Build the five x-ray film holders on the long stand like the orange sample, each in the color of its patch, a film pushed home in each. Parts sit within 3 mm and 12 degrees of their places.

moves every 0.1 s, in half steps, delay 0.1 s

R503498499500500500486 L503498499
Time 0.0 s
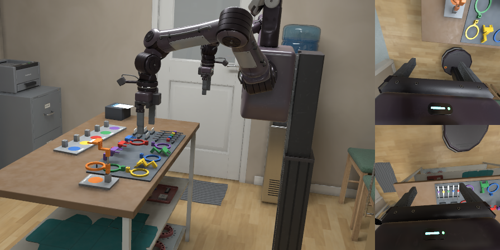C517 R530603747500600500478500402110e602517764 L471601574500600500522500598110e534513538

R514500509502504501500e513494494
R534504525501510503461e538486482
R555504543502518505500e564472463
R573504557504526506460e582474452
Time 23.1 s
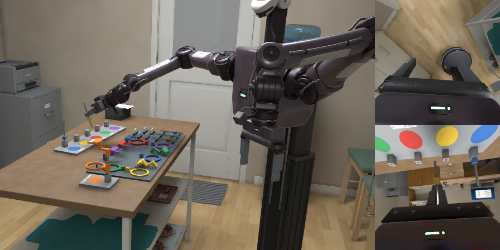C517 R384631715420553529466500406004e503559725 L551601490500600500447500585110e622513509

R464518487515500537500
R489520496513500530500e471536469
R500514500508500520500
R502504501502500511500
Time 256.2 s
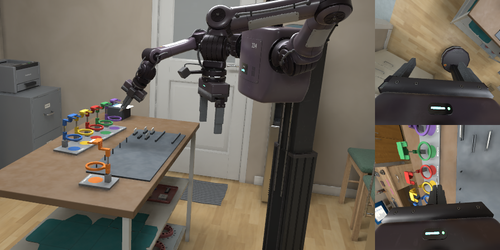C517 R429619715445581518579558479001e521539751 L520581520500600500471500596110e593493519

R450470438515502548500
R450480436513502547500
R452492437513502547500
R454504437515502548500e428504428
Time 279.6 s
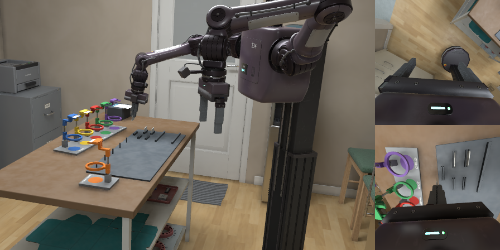C517 R439637748482598506595519477001e519545750 L520581520500600500471500596110e593493519

R472420465513502547500
R472426465513502547500
R473434467513502547500
R473446467513502547500
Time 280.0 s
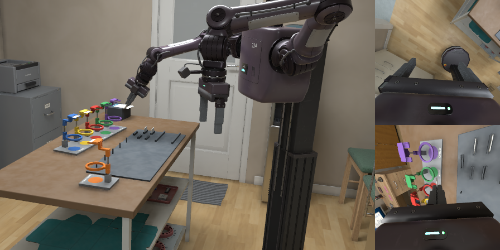C517 R432620741449584517582554479001e532539758 L520581520500600500471500596110e593493519

R473456467513502547500
R474468465513502547500
R475476468513502547500
R479490469513502543500
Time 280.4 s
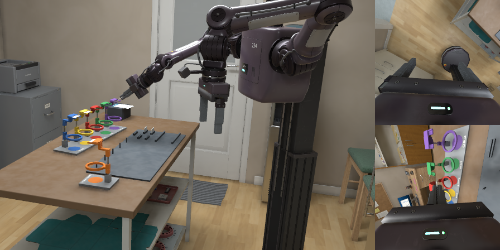C517 R425612734423559525557581485001e537538759 L520581520500600500471500596110e593493519

R482498473511502540500
R483504475510502539500
R483508475510502537500e440550466
R483510475512502538500
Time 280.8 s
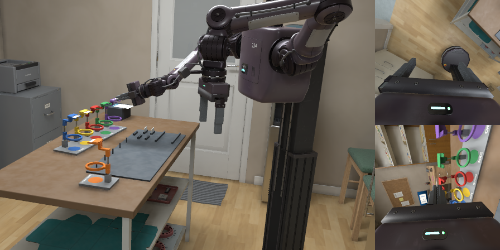C517 R421613728410532531530595491001e531544757 L520581520500600500471500596110e593493519

R479510474513502541500
R481518474513504541500
R473526480509502535500
R467534493505500523500
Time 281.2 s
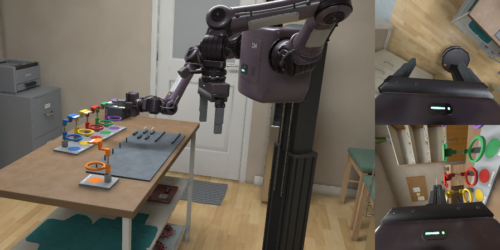C517 R416617722406502534502600500001e516559744 L520581520500600500471500596110e593493519

R469536504
R475530510
R487518508
hold
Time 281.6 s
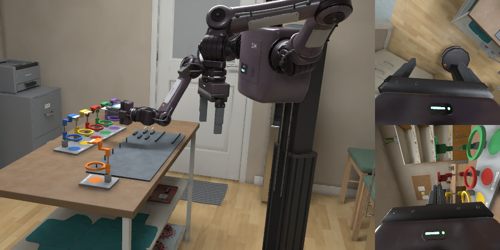C517 R409624724406495534495600502001e511569734 L520581520500600500471500596110e593493519

hold
hold
hold
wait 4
R494498500501500498500
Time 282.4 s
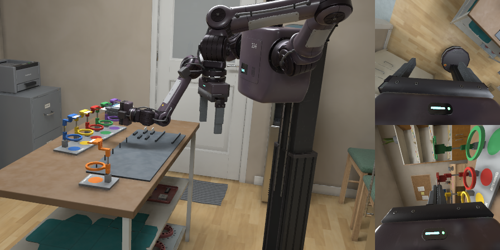C517 R409624724406495534496600501001e511570733 L520581520500600500471500596110e593493519

R484496503499500496500
R482496504
R483498505
R486498504
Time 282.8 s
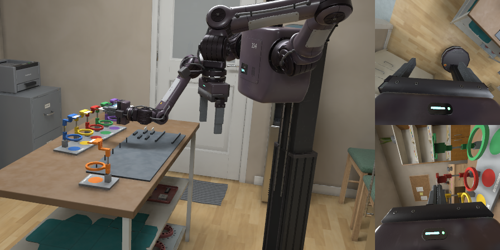C517 R406624724406497534497600501001e511569734 L520581520500600500471500596110e593493519

R490498505
R489498507
R487498506
R485498505
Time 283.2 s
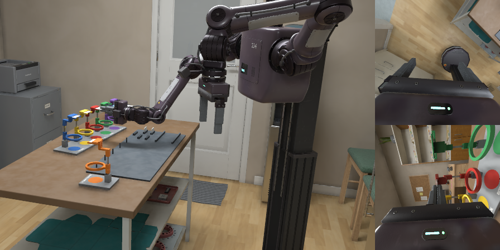C517 R402625726406497534497600501001e511569733 L520581520500600500471500596110e593493519

R483498505
R483498507
R485496505
R492496504
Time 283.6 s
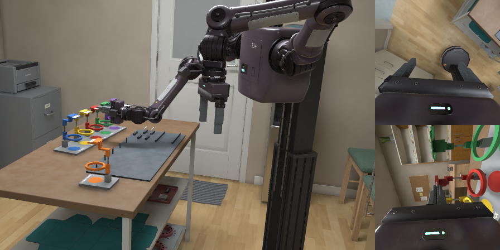C517 R398625727406497534497600501001e510570731 L520581520500600500471500596110e593493519

hold
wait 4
R504498501
hold
R504498501
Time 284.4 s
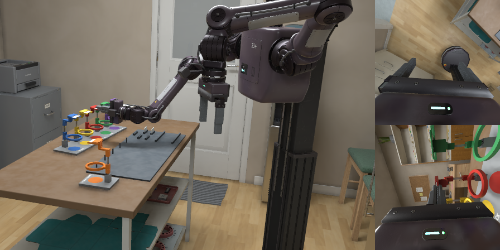C517 R397624727406497534498600501001e510570731 L520581520500600500471500596110e593493519

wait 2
R504498499
R504498499500500500517
R504498499
hold
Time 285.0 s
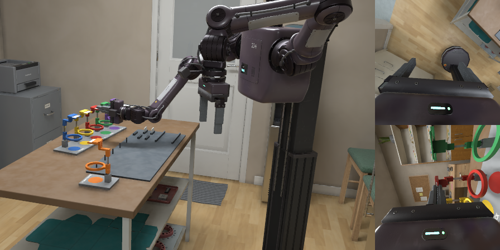C517 R398625727406497534498600501001e510570731 L520581520500600500471500596110e593493519

hold
hold
hold
hold
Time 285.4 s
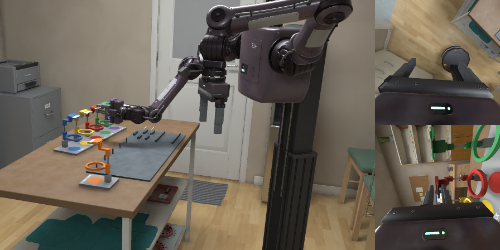C517 R398625727406497534498600501018e510570731 L520581520500600500471500596110e593493519

hold
R529498491
R555492481
R559462482501500503500e507470528
R552434491500500500500
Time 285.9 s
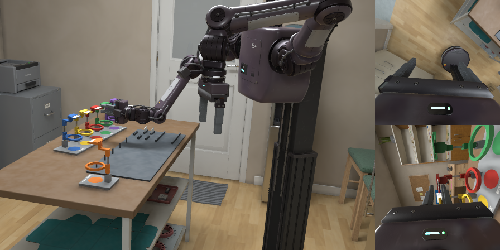C517 R405623725406498534498600501018e511569734 L520581520500600500471500596110e593493519

R550438509494500481500
R554456527489498464500
R554470534489496460500
R550482532487496457500
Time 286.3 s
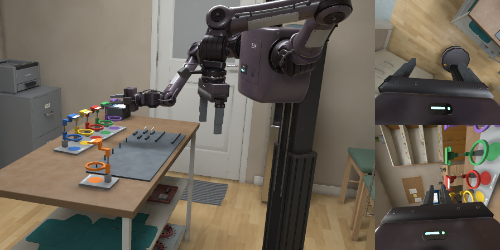C517 R417612728407516533515599496018e520554749 L520581520500600500471500596110e593493519

R548490532487496457500
R550492532487496457500
R552500533486496455500
R557510537487498453500
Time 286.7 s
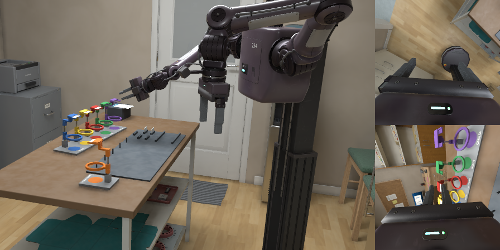C517 R427610735416548528546588488018e538538760 L520581520500600500471500596110e593493519

R560520540487498453500
R560526540486496450500
R561536538486496450500
R561544536487498451500
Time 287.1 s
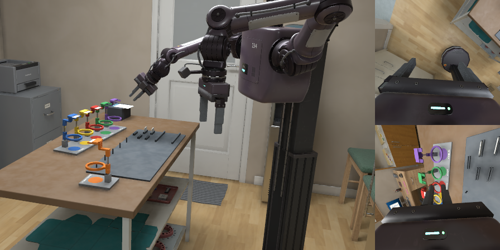C517 R440615744439577519574564481018e546534762 L520581520500600500471500596110e593493519

R560552536487498453500
R560558534485498452500
R562560534487496453500
R562558534487496453500
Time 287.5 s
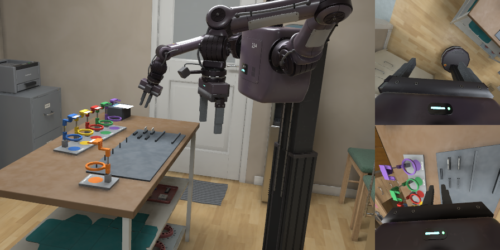C517 R453627752470595509592531477018e543535761 L520581520500600500471500596110e593493519

R555562532489498460500
R543568523492498470500
R527564514495498479500
R513552505
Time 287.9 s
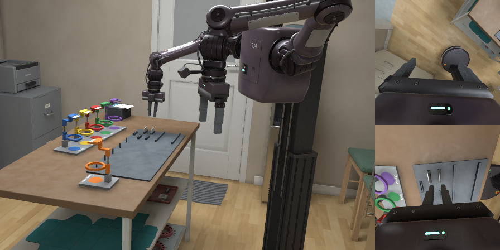C517 R463642758498600500597502478018e534540758 L520581520500600500471500596110e593493519

R504532499
R503510499
hold
hold
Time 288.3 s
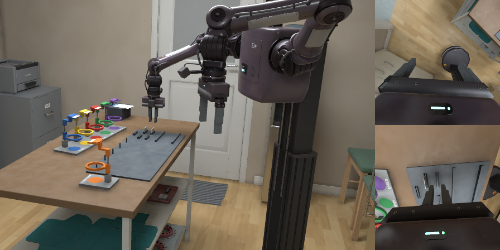C517 R464648758500600500598500478018e530543756 L520581520500600500471500596110e593493519

hold
hold
hold
R501498498
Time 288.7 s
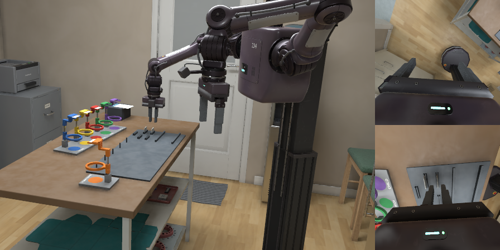C517 R464648758500600500598500478018e530543756 L520581520500600500471500596110e593493519

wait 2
R503500499
R501516498
R501534498500502500500
R503536497e476510490
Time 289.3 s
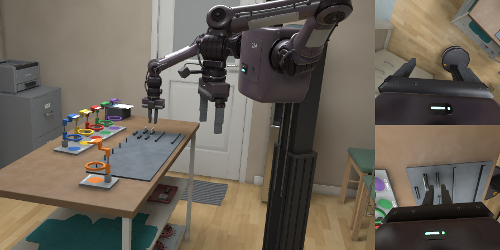C517 R464651758500600500597500478018e529543756 L520581520500600500471500596110e593493519

R503530497
R501524498
R504522499
hold
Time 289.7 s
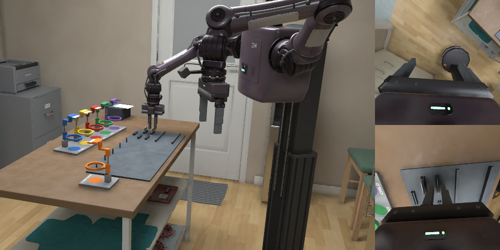C517 R464658758500600500597500477018e526545754 L520581520500600500471500596110e593493519

R503500499
R503498499500500500482
hold
hold
hold
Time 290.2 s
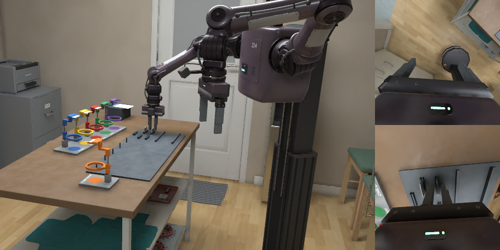C517 R464659758500600500597500477015e525546753 L520581520500600500471500596110e593493519

hold
hold
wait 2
R500472500
R500446500501500503500
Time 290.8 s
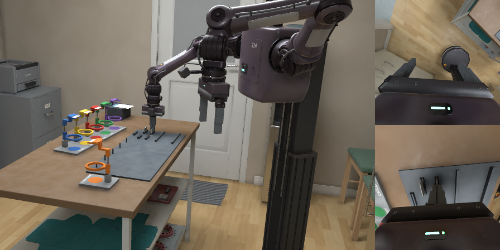C517 R464659758500600500597500477001e525546753 L520581520500600500471500596110e593493519

R495426496503500510500
R486416493507500517500
R472416488508502530500
R461418484511502542500
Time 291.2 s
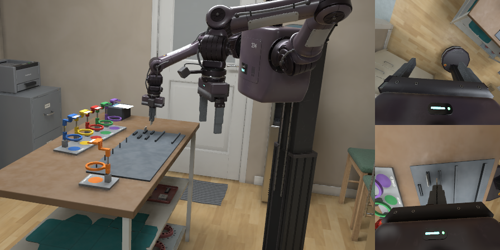C517 R462644757493600503597508477001e533540758 L520581520500600500471500596110e593493519

R457418483513502547500
R457422483513504547500
R455426484513504547500
R455434484514502545500
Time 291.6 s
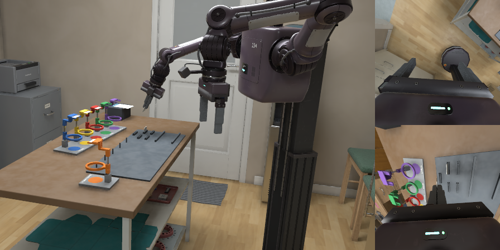C517 R452626754460591513588542477001e547533762 L520581520500600500471500596110e593493519

R459446484514502545500
R460456482515502548500
R459468484514502550500e502504501
R462478482513502547500
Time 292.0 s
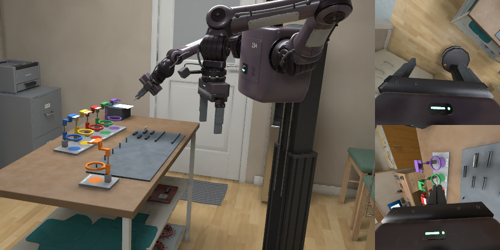C517 R442614750432569523567572482001e553530763 L520581520500600500471500596110e593493519

R462490482513502547500
R463502485514502545500
R465508486514502545500
R467512484513502547500
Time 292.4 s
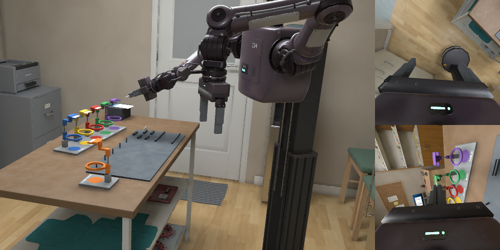C517 R433612747413539530538592490001e545535762 L520581520500600500471500596110e593493519

R467516484514504545500
R467518486513504543500
R465524490509502535500
R463534498507500523500
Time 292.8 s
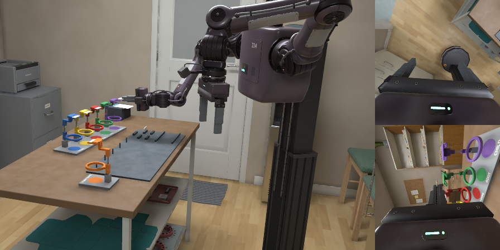C517 R425616744406506534506600499001e526552753 L520581520500600500471500596110e593493519

R465536505
R471530509
R485518507
hold
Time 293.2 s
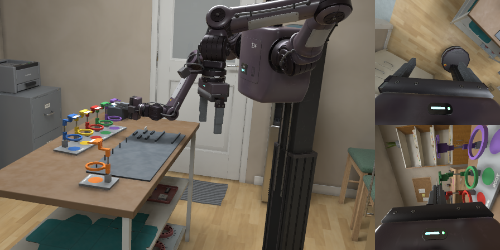C517 R417624745406495534495600502001e519564743 L520581520500600500471500596110e593493519

R503498499500500500500
hold
hold
hold
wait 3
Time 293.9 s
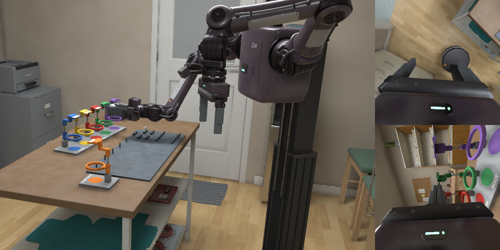C517 R417625745406495534495600502001e519565743 L520581520500600500471500596110e593493519

R495498502499500497500
R485496505498500495500
R483496505498500495500
R485498505
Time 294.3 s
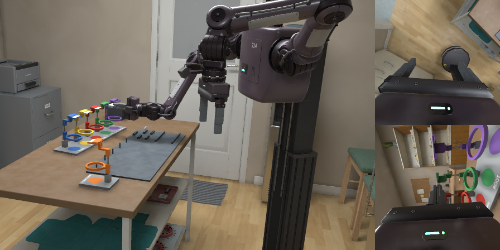C517 R414624746406498534498600501001e519564743 L520581520500600500471500596110e593493519

R489498507
R490500505
R488500504e489502490
R486498504
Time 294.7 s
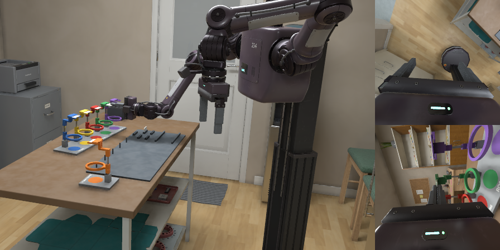C517 R411625747406498534499600501001e518564743 L520581520500600500471500596110e593493519

R485496505
R485498505
R485496507
R487496506501502503500
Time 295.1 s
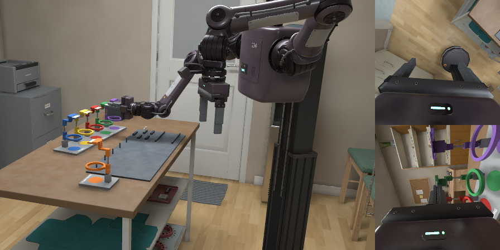C517 R407625748406498534499600501001e516564741 L520581520500600500471500596110e593493519

R493498502
R500500500500500500500
hold
hold
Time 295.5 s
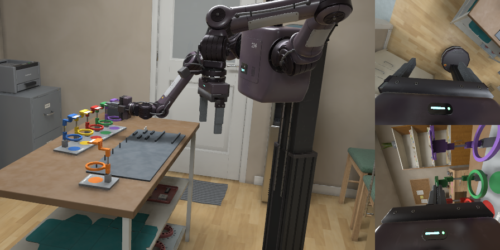C517 R405625749406497535498600501001e515566740 L520581520500600500471500596110e593493519

R503498499
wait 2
R504498499
R505498498500500500517
R504498499
hold
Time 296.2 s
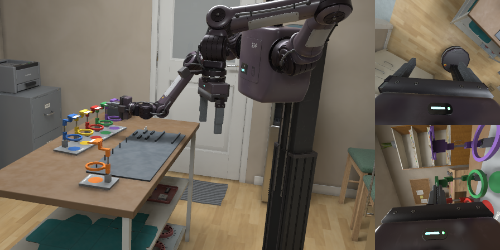C517 R406625749406498535498600501001e516565740 L520581520500600500471500596110e593493519

hold
hold
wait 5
R504498499
hold
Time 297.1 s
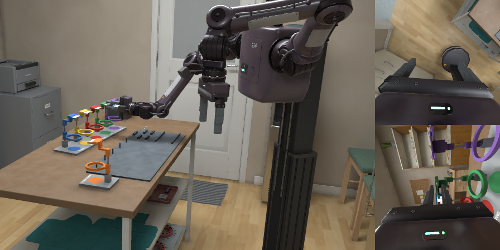C517 R406625749406498535498600501018e516565740 L520581520500600500471500596110e593493519

hold
hold
R529496491
R553490481
R558462480
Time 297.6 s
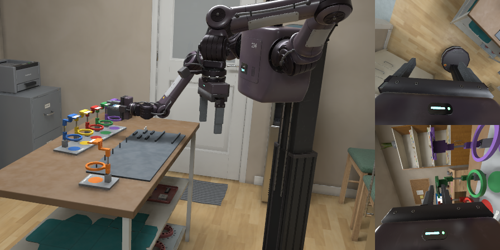C517 R407625749406497535498600501018e517565741 L520581520500600500471500596110e593493519

R549432487501500498500
R542436500495498483500
R539456509488496466500
R535470514485496457500
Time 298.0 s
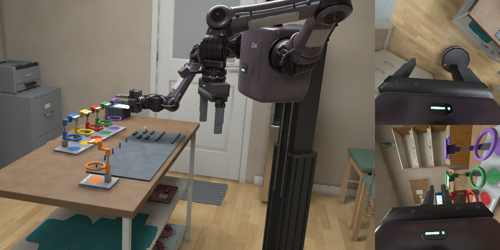C517 R419614746406504535504600499018e524553752 L520581520500600500471500596110e593493519

R535482514486496455500
R535490514487496453500
R537496515485496452500
R538504518485496452500
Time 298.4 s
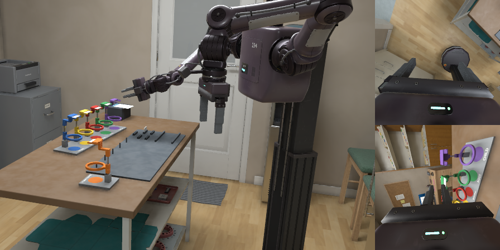C517 R427610749413538530537592490018e542536761 L520581520500600500471500596110e593493519

R540512518487496451500e523498506
R542522519487498451500
R543530517487498451500
R543540517487496451500
